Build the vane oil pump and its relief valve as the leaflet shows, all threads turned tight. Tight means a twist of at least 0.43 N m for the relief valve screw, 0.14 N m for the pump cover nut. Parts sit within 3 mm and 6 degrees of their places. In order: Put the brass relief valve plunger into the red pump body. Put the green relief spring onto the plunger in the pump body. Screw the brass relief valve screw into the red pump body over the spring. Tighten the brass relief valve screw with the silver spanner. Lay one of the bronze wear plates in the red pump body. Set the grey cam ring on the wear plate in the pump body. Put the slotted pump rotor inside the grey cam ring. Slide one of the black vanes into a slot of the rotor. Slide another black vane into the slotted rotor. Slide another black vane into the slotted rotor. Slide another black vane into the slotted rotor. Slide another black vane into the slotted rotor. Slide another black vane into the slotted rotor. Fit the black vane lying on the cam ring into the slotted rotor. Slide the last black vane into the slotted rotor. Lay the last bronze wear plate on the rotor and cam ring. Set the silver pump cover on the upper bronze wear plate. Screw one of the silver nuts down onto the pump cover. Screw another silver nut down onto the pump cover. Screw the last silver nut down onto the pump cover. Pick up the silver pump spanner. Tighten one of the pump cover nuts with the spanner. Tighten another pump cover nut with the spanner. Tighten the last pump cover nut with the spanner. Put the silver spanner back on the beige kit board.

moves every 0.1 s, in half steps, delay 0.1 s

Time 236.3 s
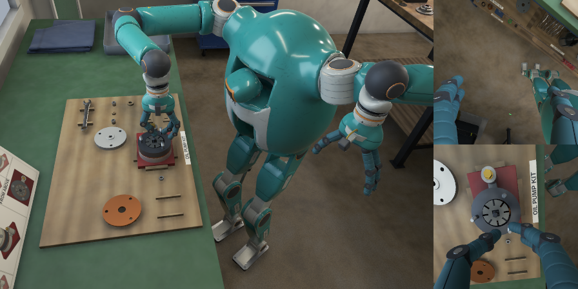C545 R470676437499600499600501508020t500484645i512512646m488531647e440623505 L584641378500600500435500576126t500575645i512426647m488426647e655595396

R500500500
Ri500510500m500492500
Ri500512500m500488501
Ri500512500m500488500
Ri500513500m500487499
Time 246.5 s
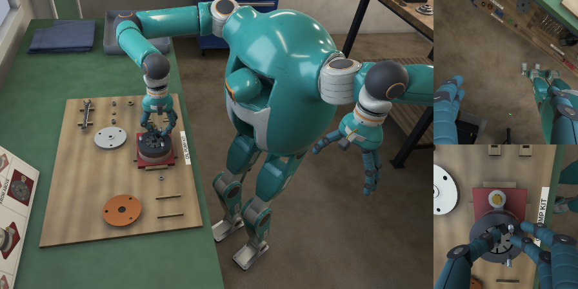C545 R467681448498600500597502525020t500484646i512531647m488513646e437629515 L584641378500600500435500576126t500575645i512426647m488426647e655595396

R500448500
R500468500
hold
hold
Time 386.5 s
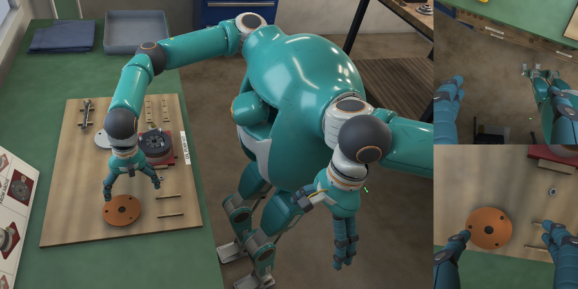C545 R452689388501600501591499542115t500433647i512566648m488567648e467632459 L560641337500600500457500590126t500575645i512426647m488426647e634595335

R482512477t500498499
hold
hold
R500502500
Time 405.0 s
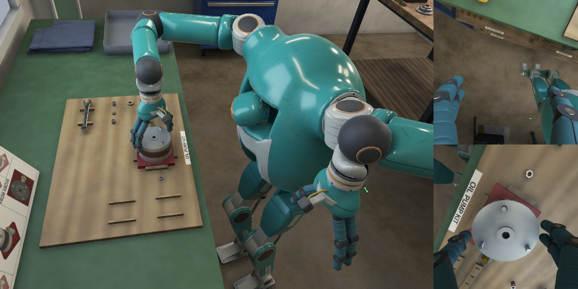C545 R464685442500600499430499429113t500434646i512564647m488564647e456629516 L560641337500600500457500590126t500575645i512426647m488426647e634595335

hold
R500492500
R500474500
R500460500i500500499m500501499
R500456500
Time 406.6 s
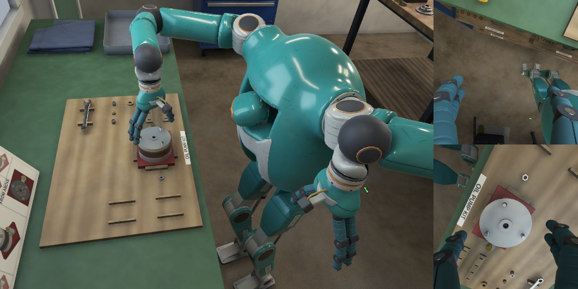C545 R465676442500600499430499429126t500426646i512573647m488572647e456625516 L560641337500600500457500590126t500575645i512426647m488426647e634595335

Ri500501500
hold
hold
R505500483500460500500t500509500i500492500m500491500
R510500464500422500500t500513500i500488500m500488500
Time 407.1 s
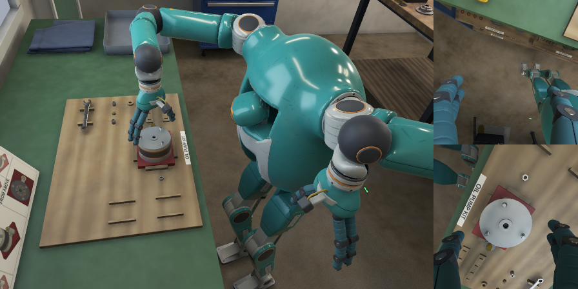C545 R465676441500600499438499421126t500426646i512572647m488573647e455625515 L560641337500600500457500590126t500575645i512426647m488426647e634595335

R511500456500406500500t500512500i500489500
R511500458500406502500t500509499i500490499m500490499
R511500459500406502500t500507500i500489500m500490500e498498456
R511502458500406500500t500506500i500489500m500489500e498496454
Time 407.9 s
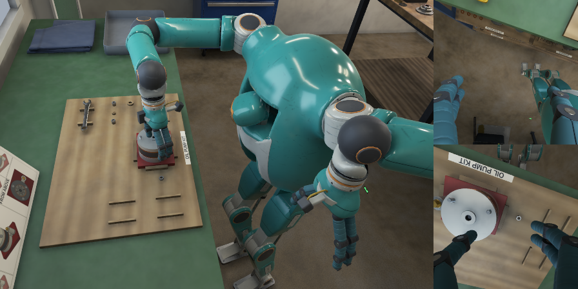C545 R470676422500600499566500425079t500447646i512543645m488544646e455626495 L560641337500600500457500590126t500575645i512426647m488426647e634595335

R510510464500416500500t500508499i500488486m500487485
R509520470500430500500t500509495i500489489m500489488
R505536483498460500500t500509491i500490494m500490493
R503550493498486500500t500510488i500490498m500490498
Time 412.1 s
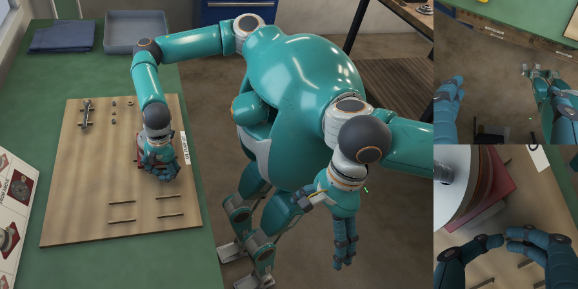C545 R472698416500600499594500466002t500489629i512509631m488508631e456638489 L560641337500600500457500590126t500575645i512426647m488426647e634595335

R496420503502492500500
R492426510500482500500
R485442521500466500500
R477460532500448500500
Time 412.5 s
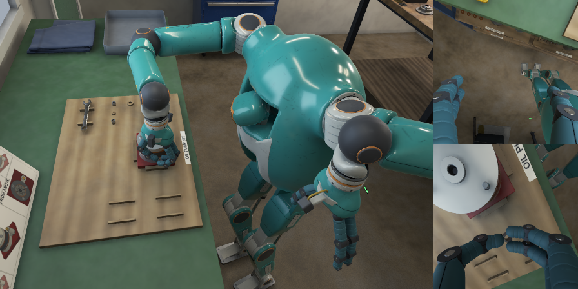C545 R471682417500600499597500475002t500489629i512509631m488508631e455629491 L560641337500600500457500590126t500575645i512426647m488426647e634595335

R470474540500434500500
R467484544500424500500
R467490544502422500500e498486549
R466494547502420500500e501486551
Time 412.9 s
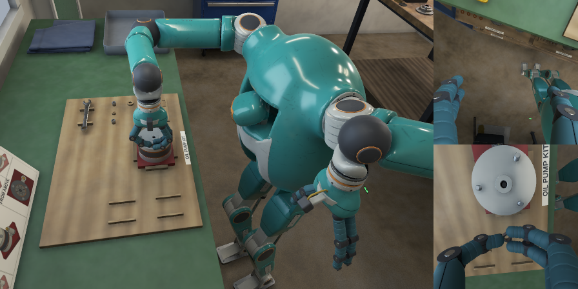C545 R464677426500600499597501525002t500489629i512509631m488508631e454626501 L560641337500600500457500590126t500575645i512426647m488426647e634595335

R467496546500420500500
R467500546500418500500
R469504542500426500500
R473510533500440500500
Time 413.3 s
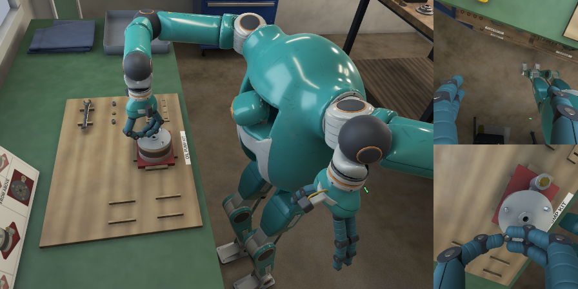C545 R457676436500600499567501575002t500489629i512509631m488508631e455625511 L560641337500600500457500590126t500575645i512426647m488426647e634595335

R483522521500460500500
R493532509500480500500
R499530504
R500514500
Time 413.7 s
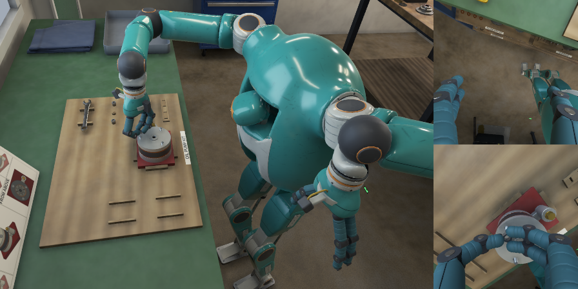C545 R454681440500600499546500589002t500489629i512509631m488508631e456628514 L560641337500600500457500590126t500575645i512426647m488426647e634595335

hold
hold
hold
R500504498
R500510498t500503499i500495497
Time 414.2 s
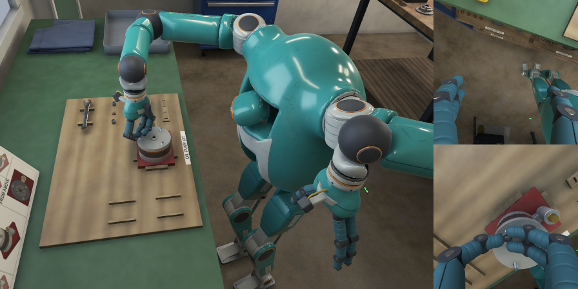C545 R454682440500600499546501589002t500489629i512509631m488508631e456628514 L560641337500600500457500590126t500575645i512426647m488426647e634595335

R500512500
R500510500
hold
hold
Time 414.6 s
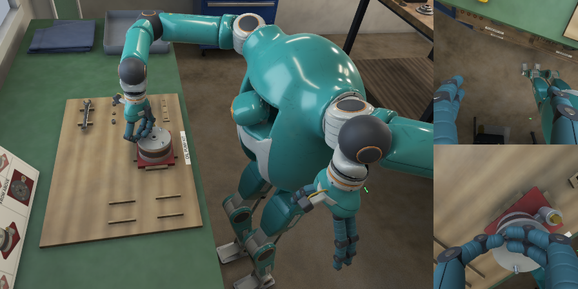C545 R454684440500600499546500589002t500489629i512508630m488508631e456629514 L560641337500600500457500590126t500575645i512426647m488426647e634595335

hold
R498502498500546500500t500505498i500494497m500495498
R498502500500590500500t500506497m500495497
R498502500500608500500i500494496m500494497
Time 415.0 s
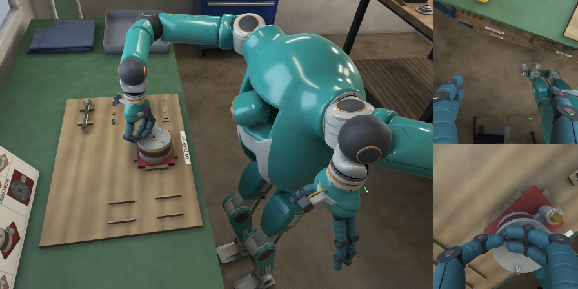C545 R454684440500600499565500576002t500489630i512508630m488509631e456630514 L560641337500600500457500590126t500575645i512426647m488426647e634595335

R498502500500610500500e498498500
R498502500500610500500
R498500500500608500500
R498500500500610500500
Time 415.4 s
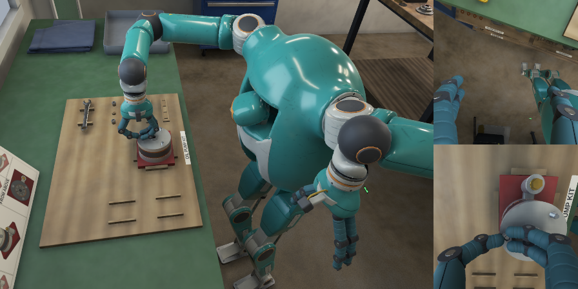C545 R454684440500600499600500507002t500489630i512508630m488509631e456630515 L560641337500600500457500590126t500575645i512426647m488426647e634595335

R500502502500610500500
R500502502500610500500
R500502502500610500500
R500502502500610500500e500498500
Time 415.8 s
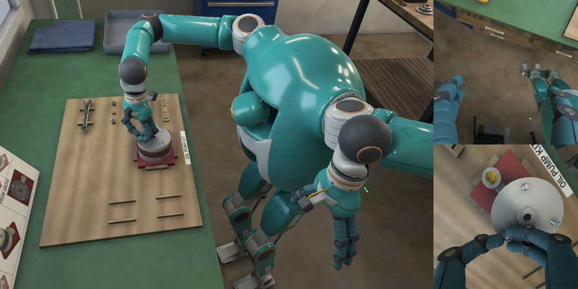C545 R454684440499600499574500432002t500489630i512508630m488508631e456631515 L560641337500600500457500590126t500575645i512426647m488426647e634595335

R500502500500608498500
R502502500500608498500
R502502500500608500500
R502502500500610500500
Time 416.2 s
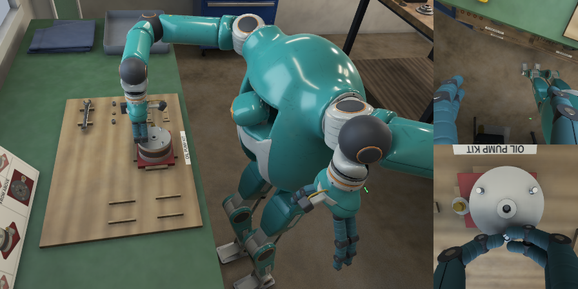C545 R455684441499600499503499400002t500489630i512508630m488508631e456631515 L560641337500600500457500590126t500575645i512426647m488426647e634595335

R502502500500610498500
R502502500500608498500
R502502500500608498500e500500498
R502502498500610500500
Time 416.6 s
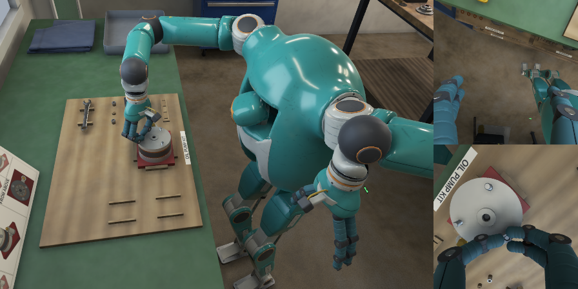C545 R455684440500600499430499429002t500489630i512508630m488508631e456633515 L560641337500600500457500590126t500575645i512426647m488426647e634595335

R502502498502610500500
R502502498500610498500
R502502498500610498500
R502502498500610500500
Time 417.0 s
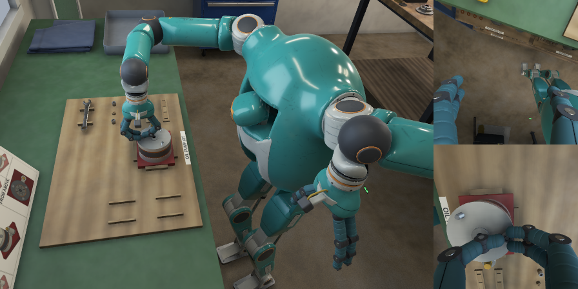C545 R455685440500600499400500501002t500489630i512508630m488508631e456634514 L560641337500600500457500590126t500575645i512426647m488426647e634595335

R501502496500610500500
R499502496500608500500e502502498
R499502496500602500500
R500502498500564500500
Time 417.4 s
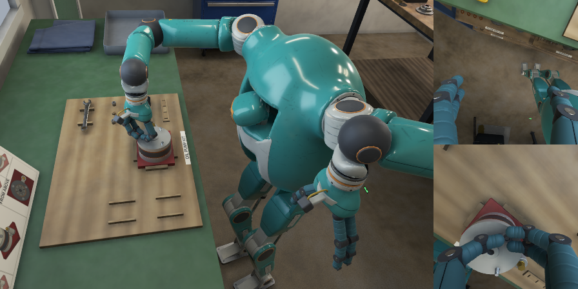C545 R455685440499600500431500572002t500489630i512508630m488508631e456634514 L560641337500600500457500590126t500575645i512426647m488426647e634595335

R500502498498526500500
hold
hold
R502500498500498498500t500504498i500495498m500495497
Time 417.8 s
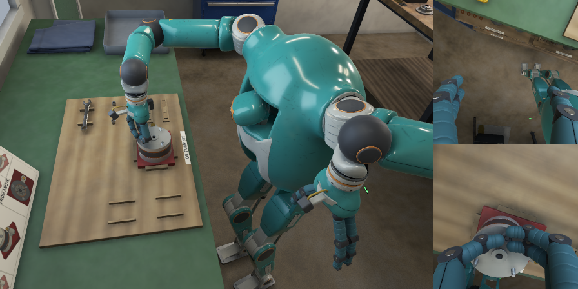C545 R455685440499600499447500585002t500489630i512508630m488508631e456635514 L560641337500600500457500590126t500575645i512426647m488426647e634595335

Rt500501499i500498499m500498499
R502502498500498500500t500499500i500501500m500501500
Rt500498500i500502500m500502500
Rt500496500i500504500m500504500
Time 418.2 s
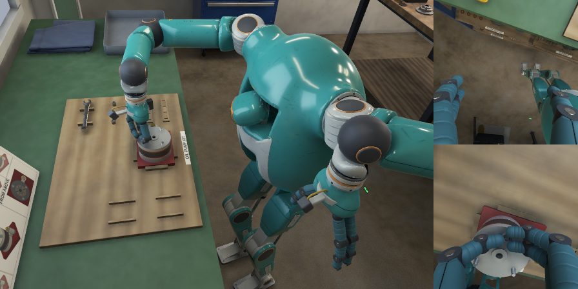C545 R455685440500600499447500585003t500489630i512509630m488509631e456635514 L560641337500600500457500590126t500575645i512426647m488426647e634595335

Rt500495500i500505500m500505500
R500500500t500497500
hold
R498498500500492500500
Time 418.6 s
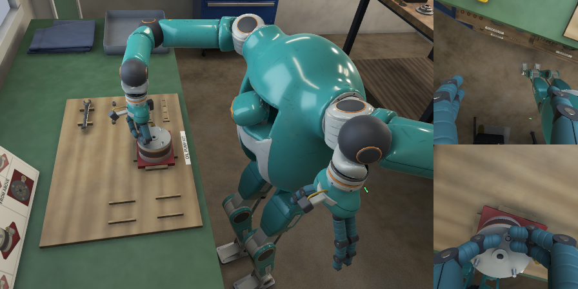C545 R455685439500600499447500585012t500484630i512513630m488514631e456635514 L560641337500600500457500590126t500575645i512426647m488426647e634595335

R498498502500456500500
R500498502500416500500
R500498502498396500500
R500500502498390500500
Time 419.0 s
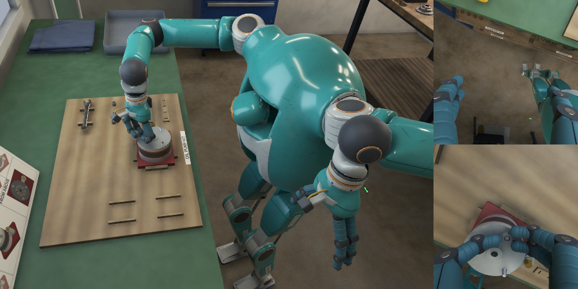C545 R455684440500600499417500556012t500484630i512514630m488514631e456634514 L560641337500600500457500590126t500575645i512426647m488426647e634595335

R501502504500390500500
R500502502500390502500e498490502
R498500502500390502500
R498500502500390500500
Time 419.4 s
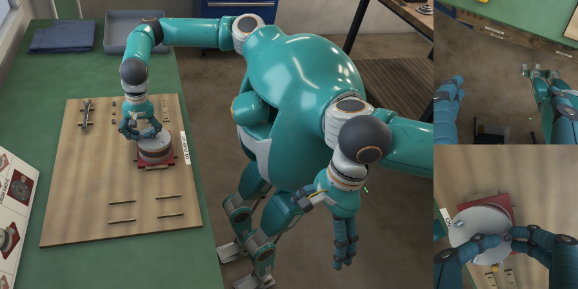C545 R455685440500600499402499479012t500484630i512514630m488514631e456633515 L560641337500600500457500590126t500575645i512426647m488426647e634595335

R500500500500390500500
R500500500500390500500
R498500500500392500500
R498502502500392500500
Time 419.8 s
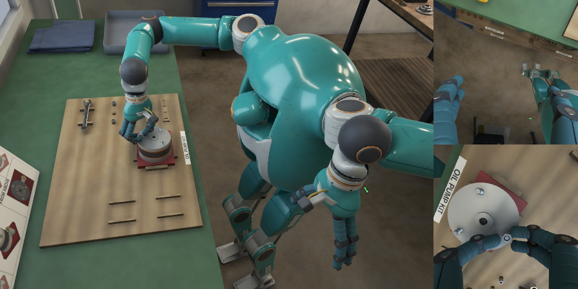C545 R455684440500600499448499415012t500484630i512514630m488514631e456632515 L560641337500600500457500590126t500575645i512426647m488426647e634595335

R498502500500390500500e500490502
R498500500498390502500
R498500500498390502500
R500502500500390500500
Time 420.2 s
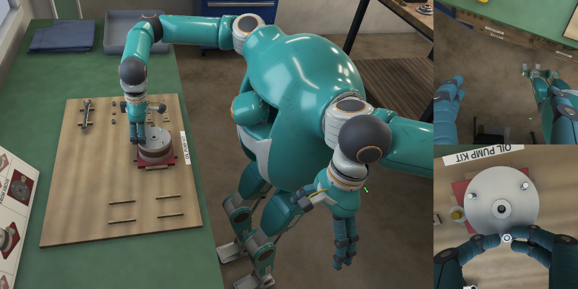C545 R454685441500600499525499403012t500484630i512514630m488514631e456631516 L560641337500600500457500590126t500575645i512426647m488426647e634595335

R500500498500392500500
R498500498500390500500
R498500498500390502500
R500500498500390502500
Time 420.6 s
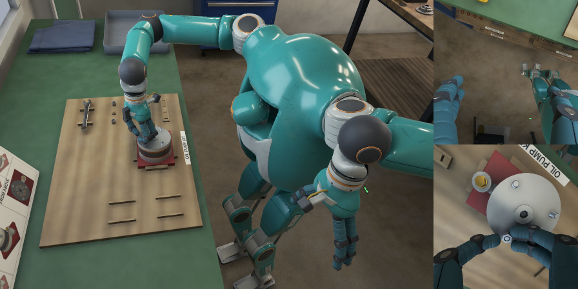C545 R454685440500600499587499451012t500484630i512514630m488514631e456631515 L560641337500600500457500590126t500575645i512426647m488426647e634595335

R500500498500390500500e498492498
R500502498500390500500
R500502500498390500500
R502500500498390502500
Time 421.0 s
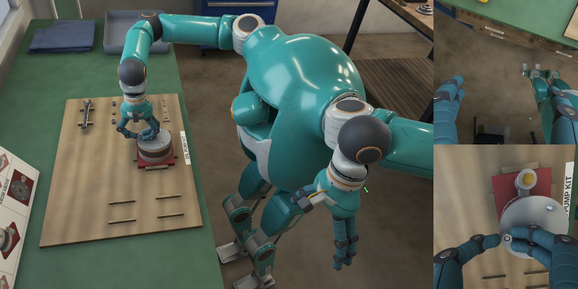C545 R454685440500600499596500529012t500484630i512514630m488514631e456630515 L560641337500600500457500590126t500575645i512426647m488426647e634595335

R502502500500390502500
R502504498500398500500
R500502498500436500500
hold
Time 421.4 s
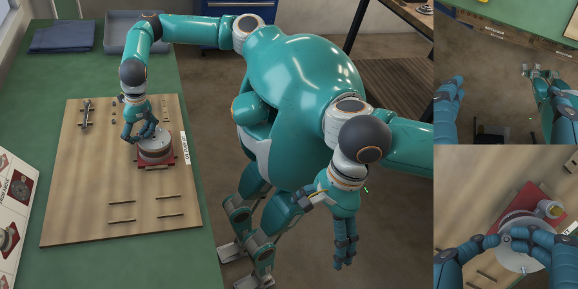C545 R454685440500600499550501587012t500484630i512514630m488514631e456630514 L560641337500600500457500590126t500575645i512426647m488426647e634595335

hold
R500500500500500500500
hold
Rt500505500i500496500m500495500
Rt500506500i500495500
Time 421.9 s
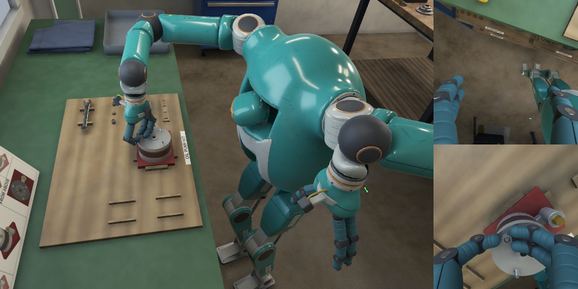C545 R454685440500600499546501589011t500485630i512514630m488514631e456630514 L560641337500600500457500590126t500575645i512426647m488426647e634595335

Rm500495500
Rt500499500i500495500m500495500
Ri500495500m500499499
Ri500495500
Rt500502499i500500499m500498499
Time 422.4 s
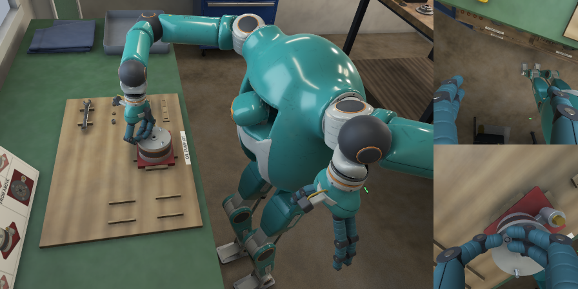C545 R454685440500600499547501589004t500487630i512508631m488509631e456630514 L560641337500600500457500590126t500575645i512426647m488426647e634595335

Rt500505498i500499499m500497499
R500500500500508500500t500506497i500499498m500496499
R500500500500544500500i500498498e500494500
R498500500500584500500i500497498m500496498
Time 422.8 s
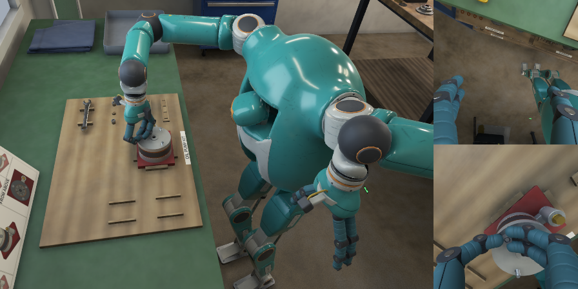C545 R454686440500600499558501582002t500489629i512508630m488508631e456630514 L560641337500600500457500590126t500575645i512426647m488426647e634595335

R498498500500604500500
R498498500500608500500t500505498m500496498
R500498502500608500500i500496498m500495498
R500500502500610500500t500505497
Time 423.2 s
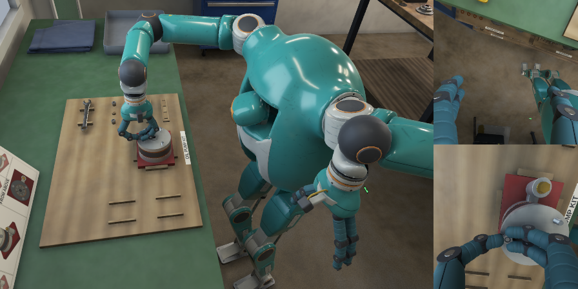C545 R454685440499600499598501518001t500489629i512508630m488508631e456631515 L560641337500600500457500590126t500575645i512426647m488426647e634595335

R500500502500610498500i500495497m500494497
R500500502500610498500t500506496e500498502
R500500502500610500500
R502498502500610500500
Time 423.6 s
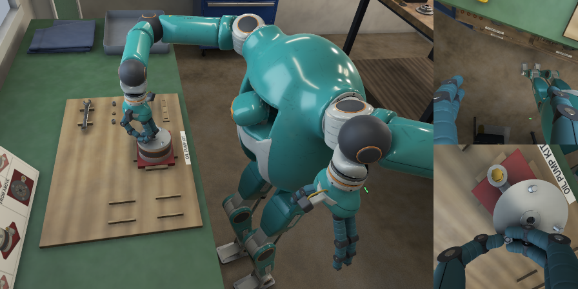C545 R454686440499600499580500441001t500489629i512507630m488507631e456631515 L560641337500600500457500590126t500575645i512426647m488426647e634595335

R502498502500608498500
R502498500500608498500
R502498500500610500500
R502498500500610500500
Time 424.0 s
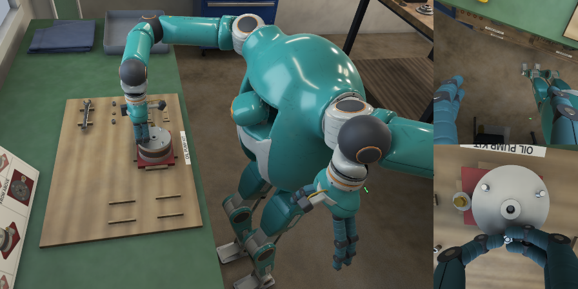C545 R454685441499600499514499401001t500489629i512507630m488507631e456632515 L560641337500600500457500590126t500575645i512426647m488426647e634595335

R502500500500610500500e500498498
R502500500500610498500
R502498498500610498500
R502498498500610500500
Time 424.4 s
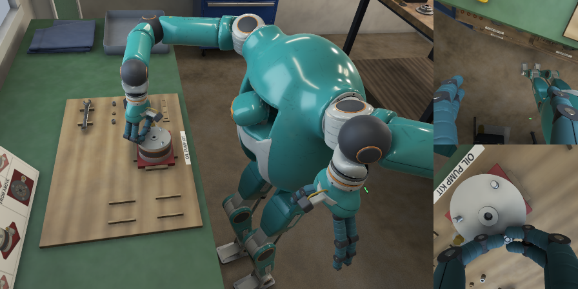C545 R455686441500600499438499422001t500489629i512507630m488507631e456633515 L560641337500600500457500590126t500575645i512426647m488426647e634595335

R502498498500608500500
R502498498500610500500
R502498498500610498500
R500498498500610498500
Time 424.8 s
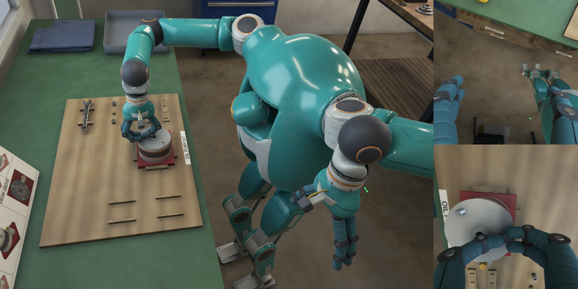C545 R455686440500600499400500490001t500489629i512507630m488507631e456635514 L560641337500600500457500590126t500575645i512426647m488426647e634595335

R500498498500610500500e499500496
R500498498500610500500
R500498498500610500500
R500498498500604500500
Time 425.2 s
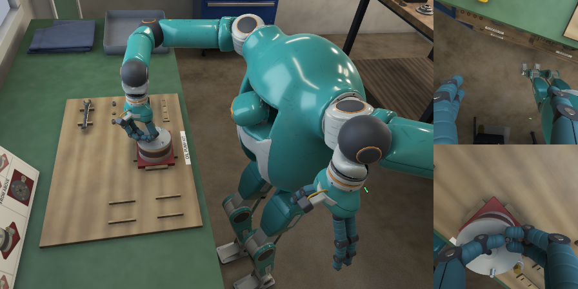C545 R455686440500600499424500565001t500489629i512507630m488507631e456636514 L560641337500600500457500590126t500575645i512426647m488426647e634595335

R500498498500564500500
R500498500500526500500
R500498500
hold
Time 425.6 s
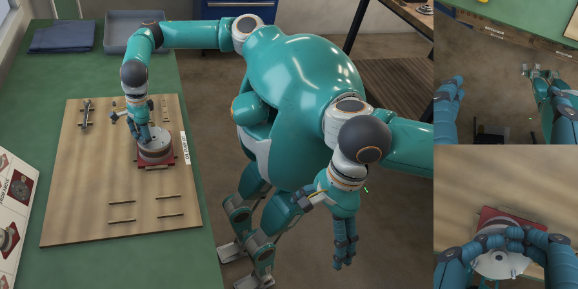C545 R455686440500600499446500584001t500489629i512507630m488507631e456637514 L560641337500600500457500590126t500575645i512426647m488426647e634595335

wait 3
R500496500
hold
hold
Rt500503499i500497499m500497499
Rt500499500i500499500m500499500
Rt500498500i500501500m500501500
Rt500497499i500503499m500503499
